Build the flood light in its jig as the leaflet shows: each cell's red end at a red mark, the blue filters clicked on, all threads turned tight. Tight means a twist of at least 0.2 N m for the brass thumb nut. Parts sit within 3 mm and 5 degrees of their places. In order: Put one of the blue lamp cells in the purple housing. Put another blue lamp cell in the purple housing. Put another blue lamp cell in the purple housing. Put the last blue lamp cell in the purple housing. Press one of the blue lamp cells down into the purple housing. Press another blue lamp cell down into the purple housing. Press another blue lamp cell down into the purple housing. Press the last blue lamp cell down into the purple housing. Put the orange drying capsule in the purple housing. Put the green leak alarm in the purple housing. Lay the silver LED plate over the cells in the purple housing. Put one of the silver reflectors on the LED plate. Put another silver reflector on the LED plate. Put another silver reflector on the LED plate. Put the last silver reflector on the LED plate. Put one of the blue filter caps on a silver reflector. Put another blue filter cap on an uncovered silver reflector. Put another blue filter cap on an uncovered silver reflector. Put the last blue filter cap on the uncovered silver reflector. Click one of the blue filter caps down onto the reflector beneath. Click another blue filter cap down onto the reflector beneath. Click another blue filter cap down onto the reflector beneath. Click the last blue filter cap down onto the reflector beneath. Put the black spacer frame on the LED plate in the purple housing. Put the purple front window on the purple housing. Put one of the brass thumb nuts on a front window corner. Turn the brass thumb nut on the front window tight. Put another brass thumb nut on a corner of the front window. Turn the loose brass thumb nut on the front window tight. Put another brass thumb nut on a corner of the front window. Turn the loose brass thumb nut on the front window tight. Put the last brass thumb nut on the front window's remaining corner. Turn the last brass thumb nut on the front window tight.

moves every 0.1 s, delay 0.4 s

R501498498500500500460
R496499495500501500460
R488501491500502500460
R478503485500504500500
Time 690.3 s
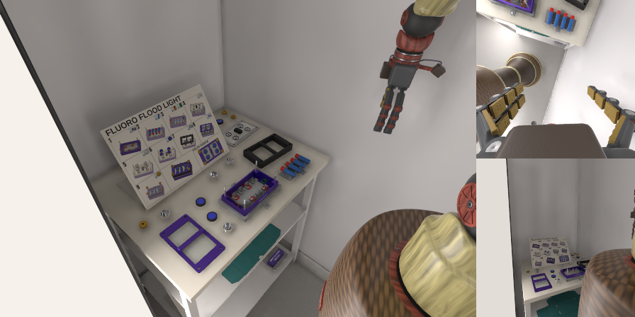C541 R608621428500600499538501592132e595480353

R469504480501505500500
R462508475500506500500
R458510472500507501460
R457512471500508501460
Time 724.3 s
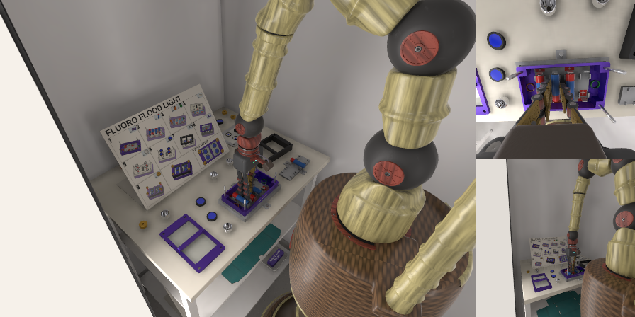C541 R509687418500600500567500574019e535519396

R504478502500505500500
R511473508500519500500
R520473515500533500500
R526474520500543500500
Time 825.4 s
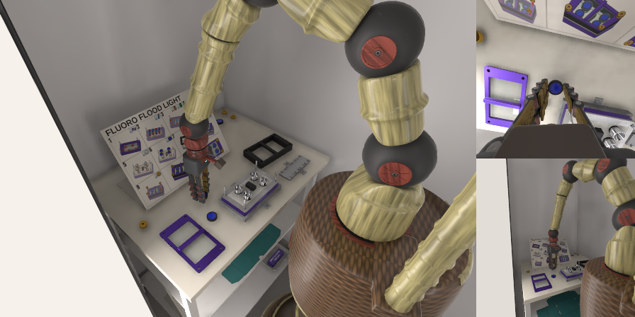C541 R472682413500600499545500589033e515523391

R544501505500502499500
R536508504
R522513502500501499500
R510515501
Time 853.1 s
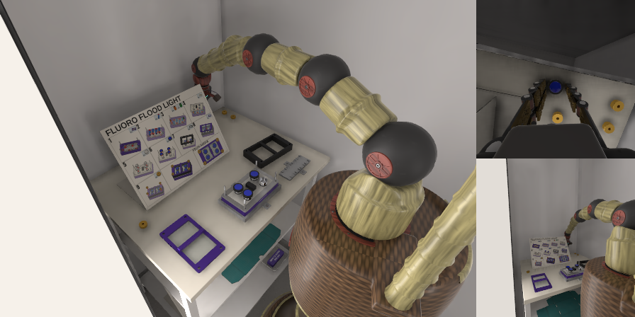C541 R457692531489599506545500590042e519579447

hold
R504489497500500501490
R508480495
R521477489500501500500
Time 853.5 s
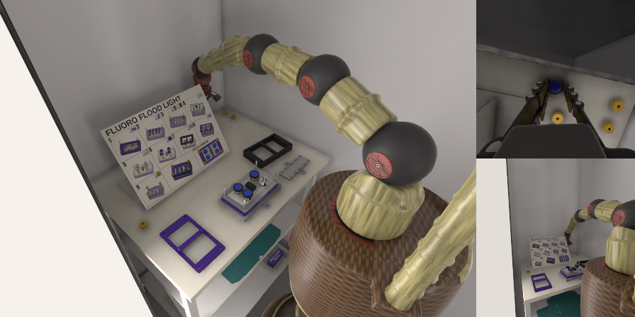C541 R457692531489599506545500590033e519580447

R535481480499502499500
R545484473499503500500
R549484468500503500500
R549485465500503499500
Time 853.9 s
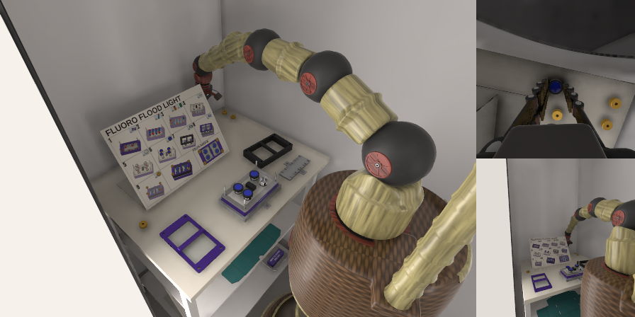C541 R458688530488599506545500590033e520574446

R547485463499503499500
R545486461498503499500
R543486459499503499500
R540486456499504499500
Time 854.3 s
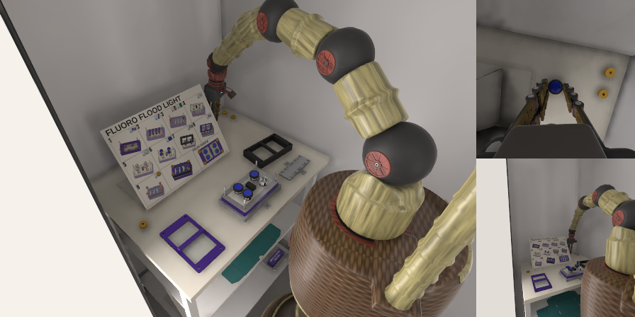C541 R475682521487599507548500588033e529553441

R538486453499504499500
R534487450499504499500
R531487449499503499500
R528488447499503499500
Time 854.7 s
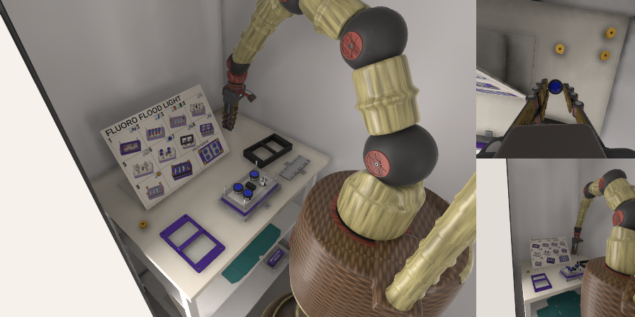C541 R495676505488599508552500585033e540534433

R525488446499504500500
R521489444499504500500
R518490443499503499500
R514493441499503499500
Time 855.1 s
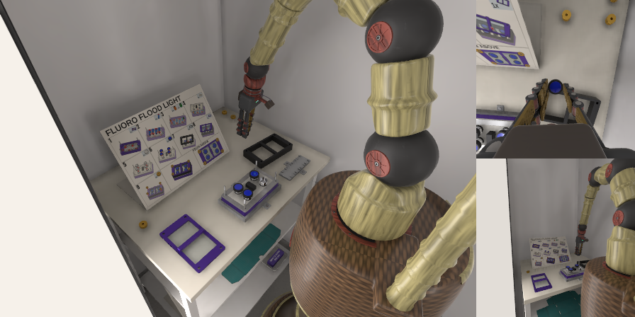C541 R510671484489599508557500582033e548520420

R511495441499503500500
R508499442499503500500
R506502446499503500500
R503506454499502500500e496495486
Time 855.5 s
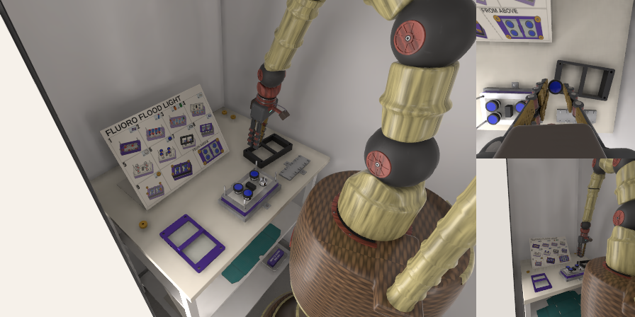C541 R520667461489599509561499579033e554510406

R501508464499502500500e492499493
R500511477e492504499
R501513487e493508503
R501510495e494509506
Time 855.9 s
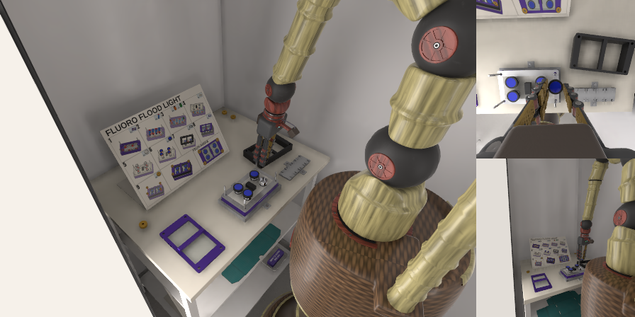C541 R524667436490599509565499576033e556504393

R501507499e494507507
R501504500
R501502499
hold
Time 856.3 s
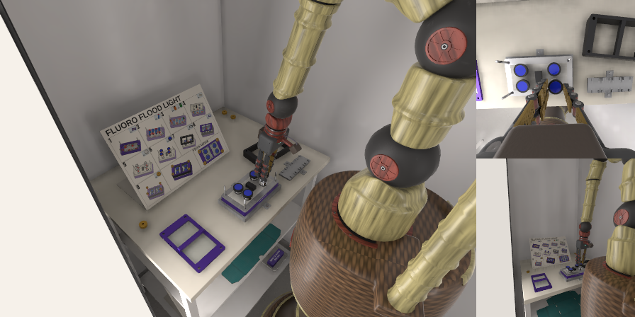C541 R524672425491599509566500575033e553506392

hold
hold
hold
R501499500
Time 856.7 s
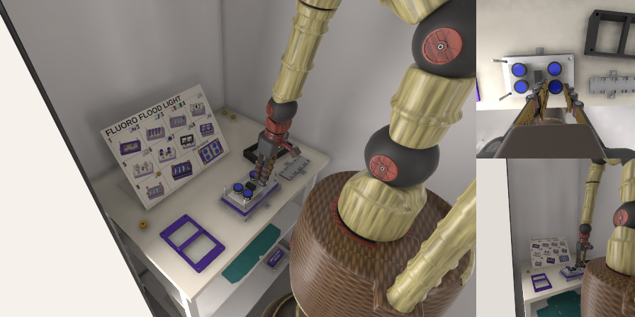C541 R524674425490599509566500575033e552507393

R501500501
hold
hold
R501499499
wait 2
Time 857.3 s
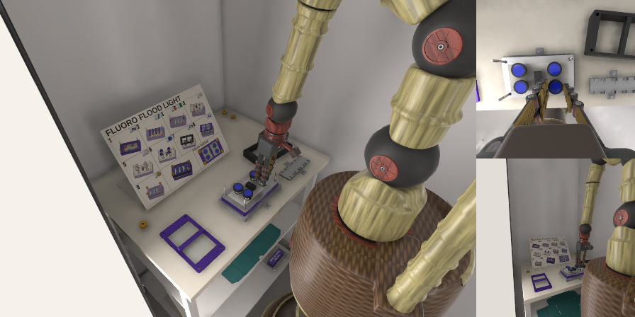C541 R524675426490599509566500575033e552508393

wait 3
R501500499
R501501498
R501503498
R501504499
R501505499
R501504500
hold
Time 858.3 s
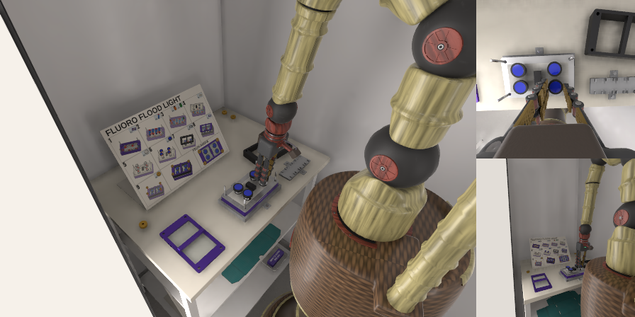C541 R524675425490599509566500575033e552508393

hold
hold
hold
hold
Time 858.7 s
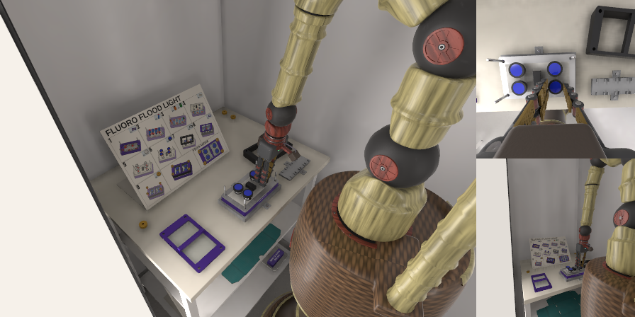C541 R524678425490599509566500575033e551510394

R501499499500500500510
R501499499500500500508
hold
R501498499
hold
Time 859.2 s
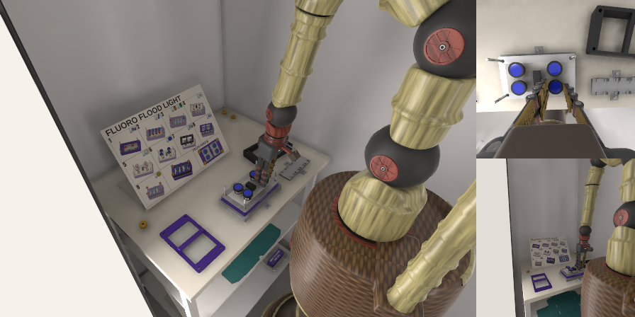C541 R524678425490599509566500575033e551510394

R501496500
R501494500
R501492499500500500471
R500493499499500499500
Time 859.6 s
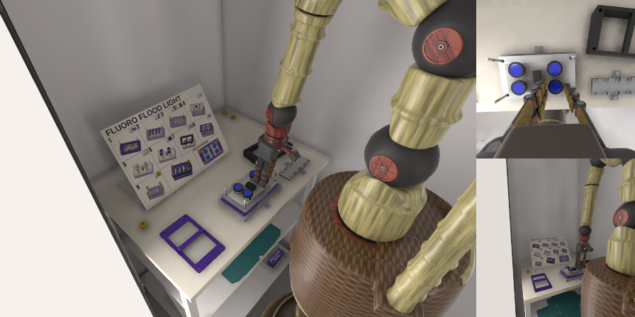C541 R524678425491599509566500575041e551510394

R500495500497500498500
R500497501496500497500
R500498501497500496500
R500499500497500496500e489500510
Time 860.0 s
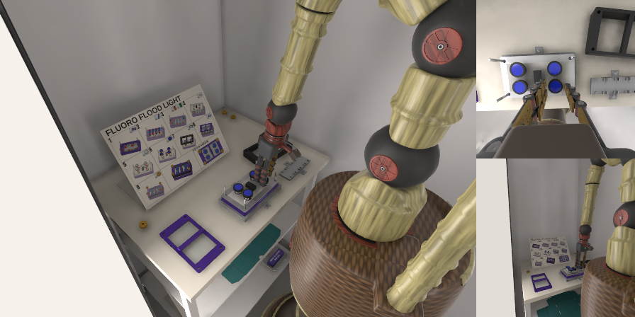C541 R524676425491599509566500575038e552508394

R500500499497500497500
R501500500497500497500
R501502500497500497500
R500504500
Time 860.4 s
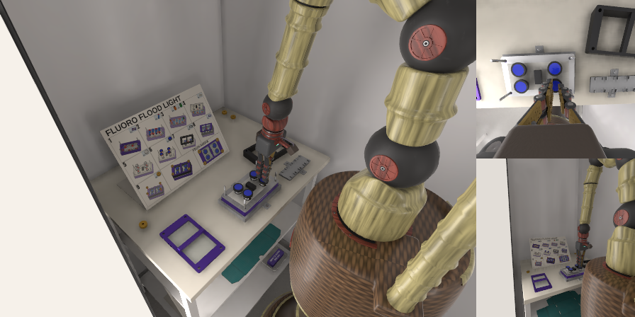C541 R524675425494600505566500575012e549507397

R500507499
R501508499
R501508499
R501511499
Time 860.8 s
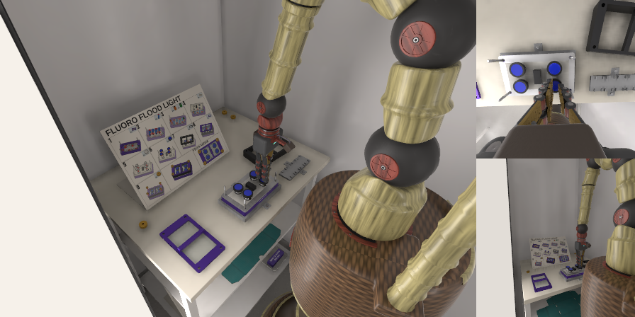C541 R524675426500600500566500575012e546508400

R501514499
R501515499
hold
hold
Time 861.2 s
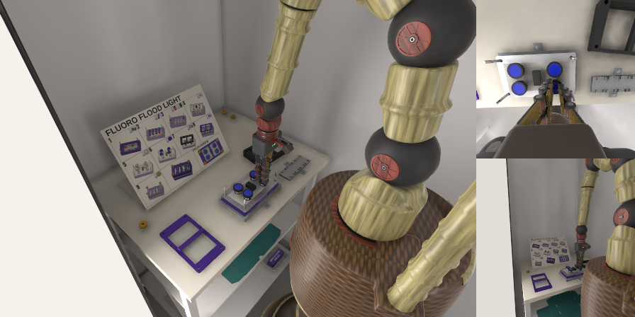C541 R524677426500600499566500575012e544509401

R502503499
R499493501
R486491512
R476494522
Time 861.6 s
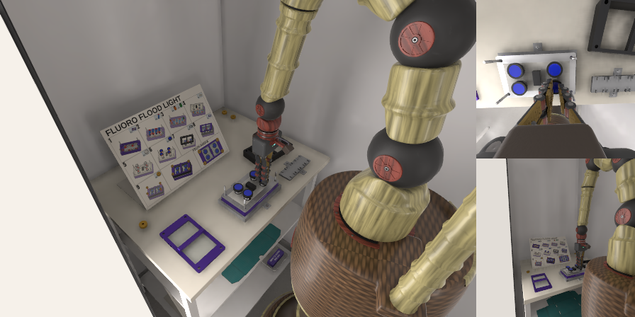C541 R524677426500600500566500575012e544510402

R482501517
R493506506
R500507499
R502508498
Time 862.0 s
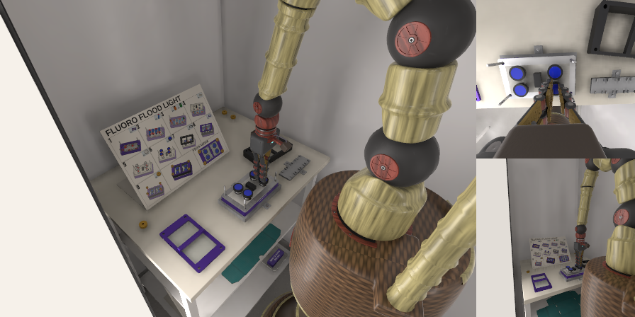C541 R522676427500600499566500575012e544509401

R502511498
R502514498
R502515498
hold
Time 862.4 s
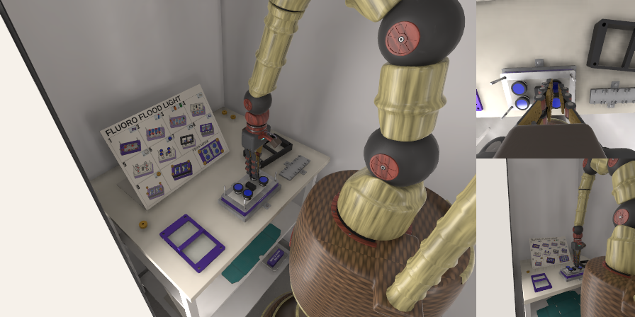C541 R516677433500600499566500575012e541511404

hold
R502503498
R499493496
R488490483
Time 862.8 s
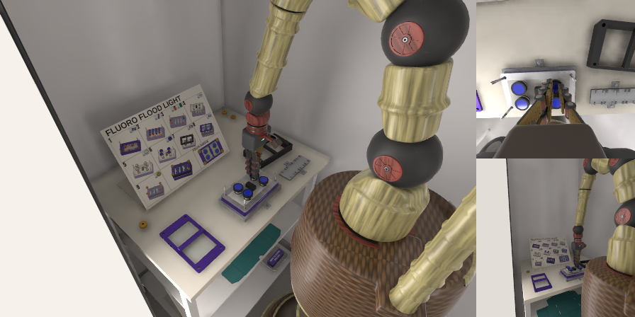C541 R516677433500600500566500575012e540512404

R476491468
R469495460
R469500461500500500500
R481505476
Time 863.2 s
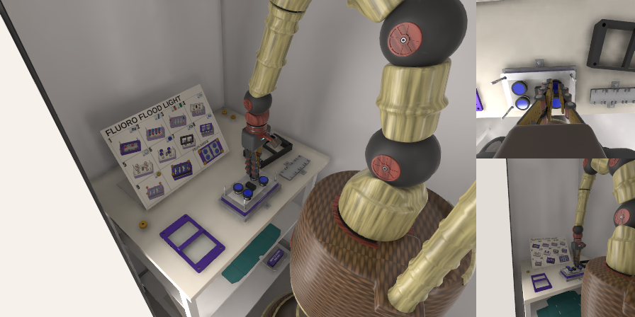C541 R515677433500600499566500575012e541511403

R494508492
R501508500
R502508501
R502511501
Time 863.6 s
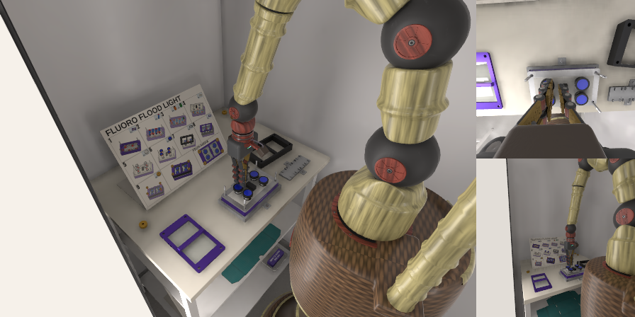C541 R504675418501600500566499575012e534510394

R502514501
hold
hold
R502503501
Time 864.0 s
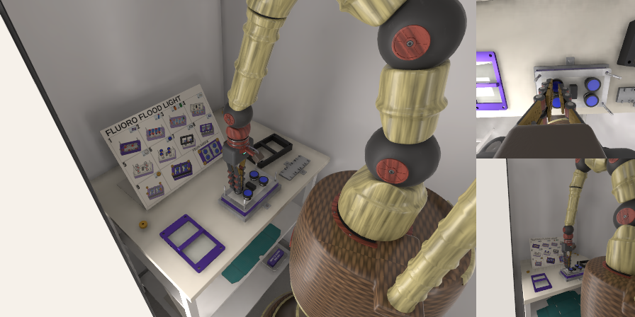C541 R502677416500600500566500575012e532511394

R504493498
R517491487
R530494476
R526501479
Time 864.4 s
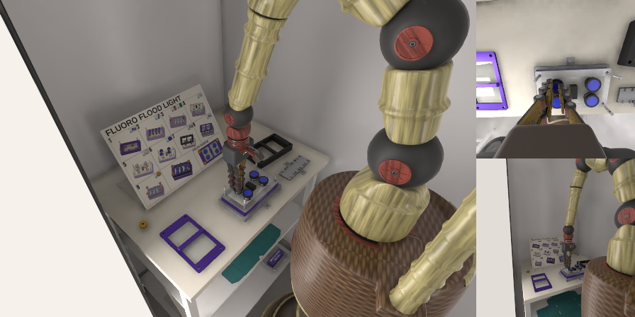C541 R502677416500600499566500575012e531512394

R510505492
R500508500
R498509501
R499511502
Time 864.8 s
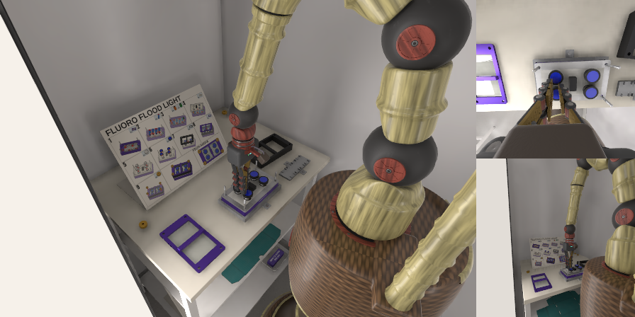C541 R507676412501600499566500575012e536508390

R499514502
R499515502
hold
hold
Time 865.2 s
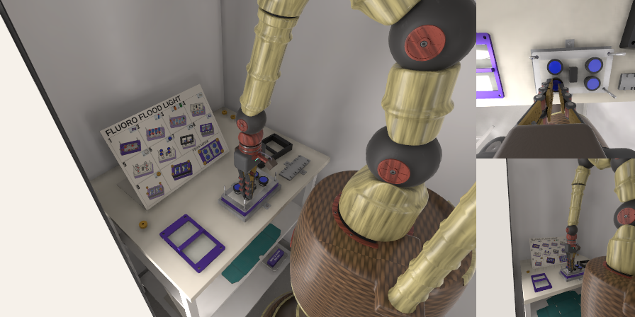C541 R510677409501600499566500575012e535509391

R499507502
R499499502
R499491503
R502483507500500500512
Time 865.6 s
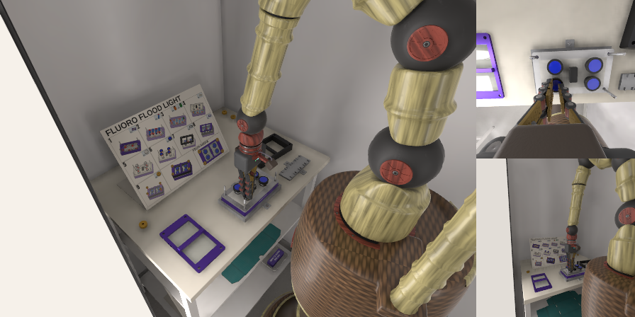C541 R510677409500600499566500575012e535510391

R509479519500501501500
R515481533500502501500
R517484546501503500500
R518487552501503499500
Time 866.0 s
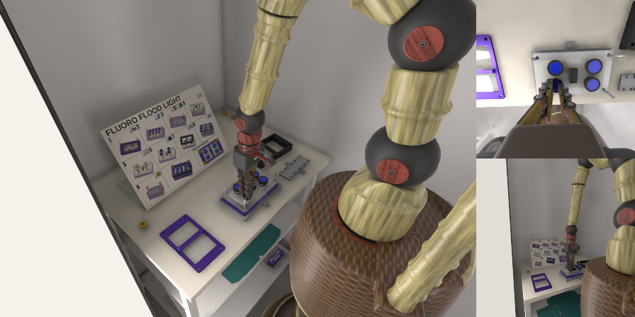C541 R509677410501600499566500575012e536509390

R518490554500503499500
R519493555500503499500
R520498554501503499500
R519502554501503499500
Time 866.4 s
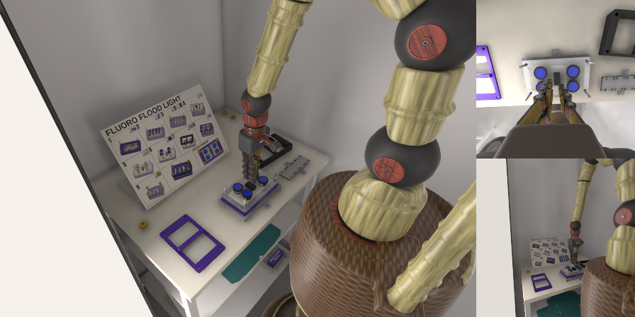C541 R514669422500600499568501573015e544505393

R519508553501503499500
R518513551501503500500
R517516548502502500500
R516516545502502499500
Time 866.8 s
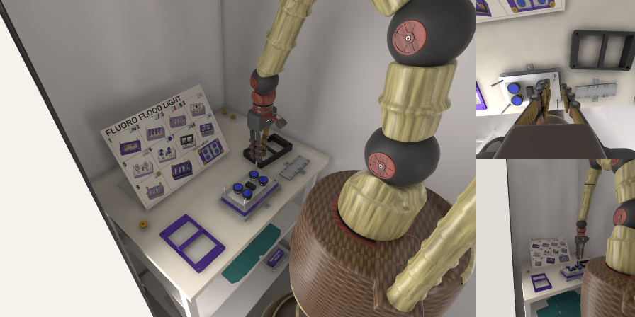C541 R521667446500600498571501570024e550506404

R513515537501502499500
R510514529501502500500
R506514518
R504514509
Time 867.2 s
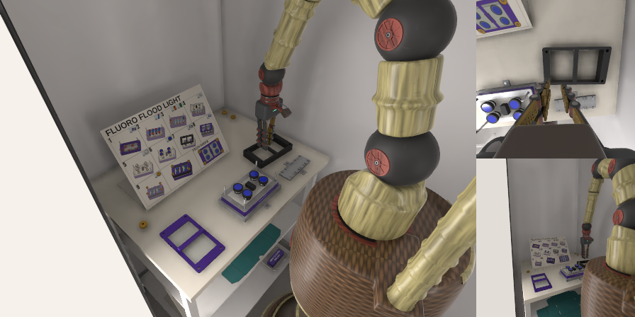C541 R529672468500600498574501567024e552514418

R502511502
R501508499
R500504499
R500502499
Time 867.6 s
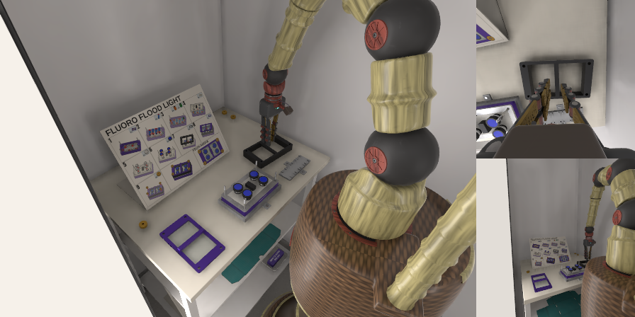C541 R533679481500600498576501565024e554522428

hold
hold
hold
hold
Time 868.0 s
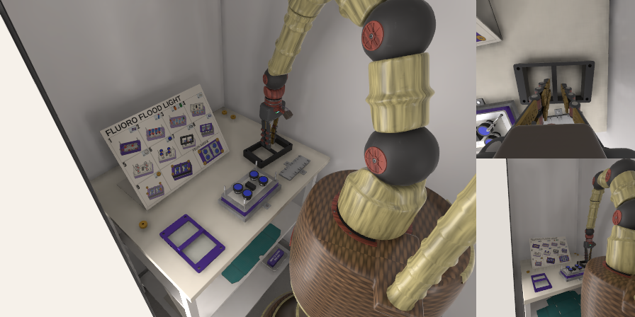C541 R533683482500600499576500566024e553525431

hold
R500498498
hold
R500498498
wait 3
